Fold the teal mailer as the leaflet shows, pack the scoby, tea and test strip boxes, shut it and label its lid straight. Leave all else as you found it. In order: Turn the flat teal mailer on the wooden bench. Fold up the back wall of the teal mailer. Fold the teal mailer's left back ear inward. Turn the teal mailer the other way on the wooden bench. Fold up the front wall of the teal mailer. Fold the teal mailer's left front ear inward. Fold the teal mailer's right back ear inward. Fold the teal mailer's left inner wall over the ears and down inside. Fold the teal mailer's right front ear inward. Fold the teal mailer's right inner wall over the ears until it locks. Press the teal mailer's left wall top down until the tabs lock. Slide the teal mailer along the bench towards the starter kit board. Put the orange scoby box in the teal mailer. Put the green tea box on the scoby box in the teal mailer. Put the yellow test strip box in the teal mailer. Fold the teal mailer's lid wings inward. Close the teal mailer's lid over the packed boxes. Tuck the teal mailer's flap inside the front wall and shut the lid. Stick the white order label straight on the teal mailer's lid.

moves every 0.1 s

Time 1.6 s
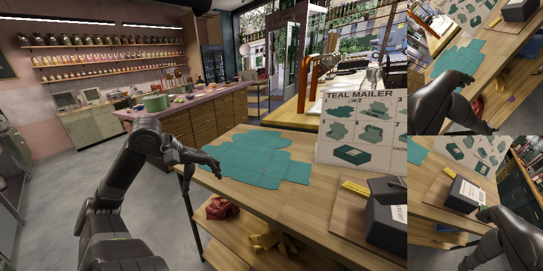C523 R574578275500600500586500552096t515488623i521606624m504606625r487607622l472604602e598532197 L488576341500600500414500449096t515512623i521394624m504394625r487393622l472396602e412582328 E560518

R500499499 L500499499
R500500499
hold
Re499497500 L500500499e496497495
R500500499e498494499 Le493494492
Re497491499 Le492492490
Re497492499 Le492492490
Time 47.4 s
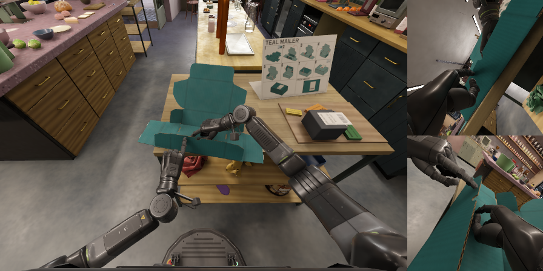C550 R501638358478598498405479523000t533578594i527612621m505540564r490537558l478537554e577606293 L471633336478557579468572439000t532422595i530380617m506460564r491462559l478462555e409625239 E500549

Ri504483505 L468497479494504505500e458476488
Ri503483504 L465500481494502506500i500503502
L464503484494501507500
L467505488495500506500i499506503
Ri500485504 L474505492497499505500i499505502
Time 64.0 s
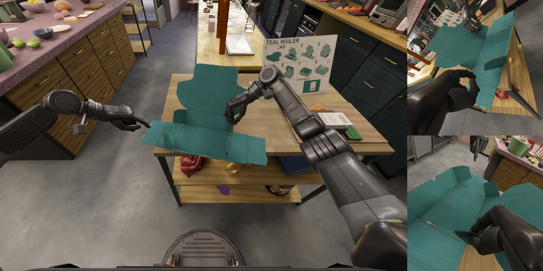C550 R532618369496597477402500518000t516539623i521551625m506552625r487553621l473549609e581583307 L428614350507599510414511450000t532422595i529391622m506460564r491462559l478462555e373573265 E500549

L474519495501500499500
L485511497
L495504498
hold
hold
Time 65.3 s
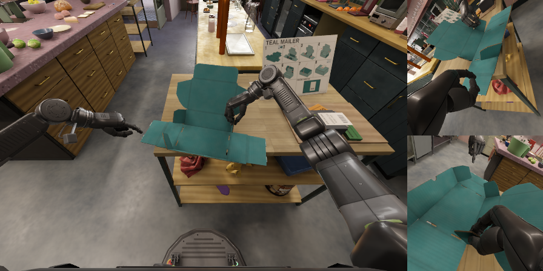C550 R532618369496597477402500518000t516539623i521551625m505552625r487553621l473549609e581583307 L421619348508599511414512450000t532423596i529391622m506460565r491462559l478462555e371573261 E500549

Lt496534527i497502502m499494535r500500502
Lt489570529i496503502m500469554r500499504l501500502
Lt487568517i496504502m502436547r500498506l501499504
Rm501492496 Lt487549502m501442523l501499504
Lt492528495m500468505r500499502l500500501
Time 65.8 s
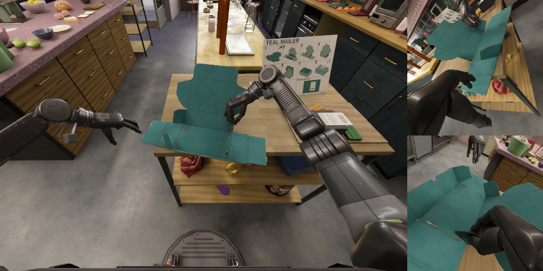C550 R532618369496597477402500518000t516539623i521550625m503552624r487553621l473549609e581583307 L421619348508599511414512450090t518502626i524394624m506400626r491460565l479461559e371573261 E500549

Lm500488499r500499501l500499501
hold
hold
Lm500499500
hold
hold
hold
hold
hold
hold
Ri497475486
hold
hold
hold
hold
hold
hold
hold
hold
hold
hold
hold
Rt502533482
hold
hold
hold
hold
hold
Ri497474485
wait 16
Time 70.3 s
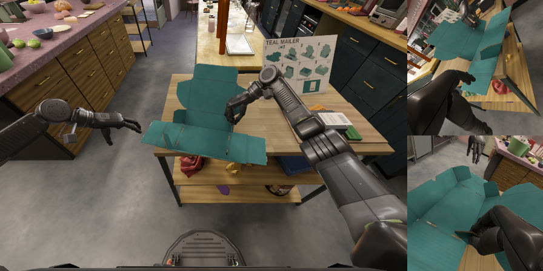C550 R532618369496597477402500518000t515539623i521550625m503552624r487553621l473549609e581583307 L421619348508599511414512450096t515512623i524394624m506393625r491460566l479461559e371573261 E500549

L495512498503499493500
L489525497507497486500
L484535497508496482500
L484535498509496482500
L487536499510496482500
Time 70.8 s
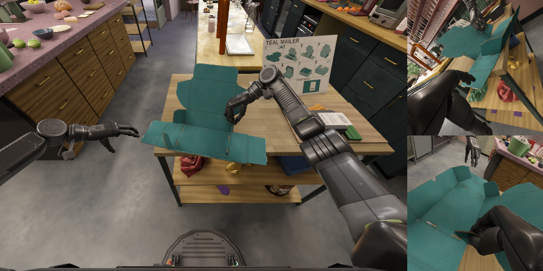C550 R532618369496597477402500518000t515539623i521550625m503552624r487553621l473549609e581583307 L417631348528594521421535449096t515512623i524394624m506393625r491460566l479461559e371579254 E500549

R501500499t502533483i497473484r501498500 L490536499510496482500
L495536499511497482500
L498534500512497483500e530553495
L503535501513497483500e540556500
L508534501512498484500e545552507
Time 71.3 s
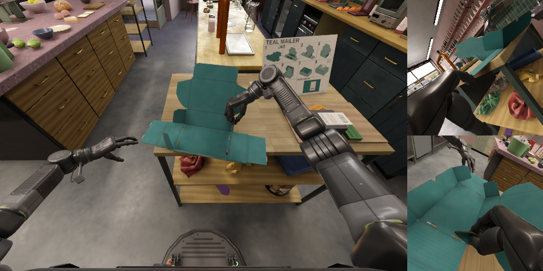C550 R532618369495597477402500518000t515539624i521550625m503552624r488553622l473549609e581583307 L415648349553575540440566455096t515512623i524395624m506393625r491460566l479461559e383602251 E500549

L519525503509499488500e539537510
L528514506505500493500e527522509
L527496508499503498500e508504508
R501501499 L520481507494506502500
L509465505489509505500
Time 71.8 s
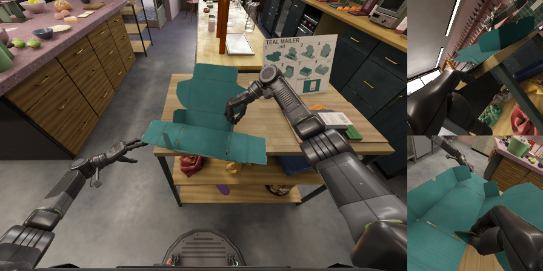C550 R532618369495597477402500518000t515539624i521550625m503552624r488553622l473549609e581583307 L425651352562567542447574460096t515512623i524395624m506394625r491460566l479461559e393611255 E500549

L504457502485510507500t500491501i500507501m500503500
L505449500482507508500t500490501i500509501m500506500
L512447499481504509500t500492501i500507501e470459507
R501501498 L521447498481501508500m500505500e474459508
L527450497481498508500i500501500m500505500
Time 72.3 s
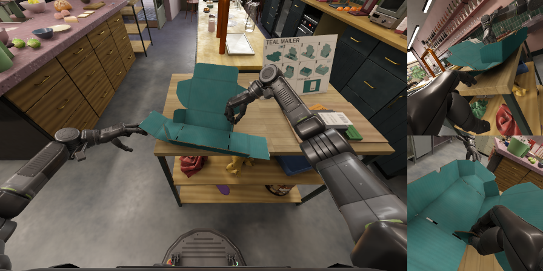C550 R532618369496597477402500518000t515539624i521550625m503552624r488553621l473549609e581583307 L430629352555582514434553447085t515502624i524403625m506401625r491460566l479461559e380593259 E500549

L532456494481496506500m500505500
R501502498501500500500 L532462493482494505500m501503500
R500502494507500498500 L528475492486493502500
R498503489513500497500 L522486493491493499500
R498504485517499496500 L518494493494493498500m500499500
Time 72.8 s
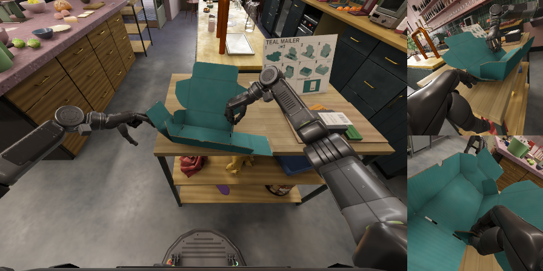C550 R532618368498599485402500518000t515539624i521550625m503551624r488552621l473549609e585586304 L443614348550587496437533430082t515502624i523405625m507405625r491460566l479461559e375582262 E500549

R498505484518499496500 L517496494495493498500
R498506484519500496500 L517496494495493498500
R498507485519500496500 L517497494495493498500
R498508486518500496500 L517498493496493498500i501498500
R498509486518499496500 L517499494496493498500
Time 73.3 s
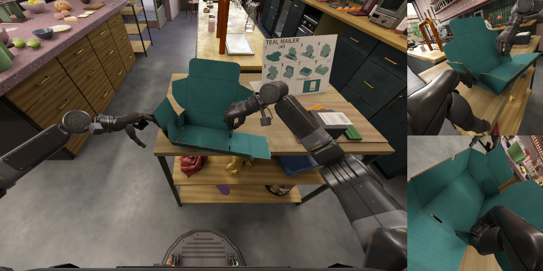C550 R531620363504598517402501518000t515539624i521550625m503551624r488552621l473549609e596594293 L450613346553585496448529420082t515502624i523406626m507404625r491460566l479461559e374580262 E500549

R498511486518499496500 L517500494496493498500i501497500
R498512487518500496500 L516500494496493498500
R498513488518500496500 L515501494497493498500i501497499
R498513489517499496500 L513501495497493499500i501497499
R499510492511499497500 L508500496e498495500
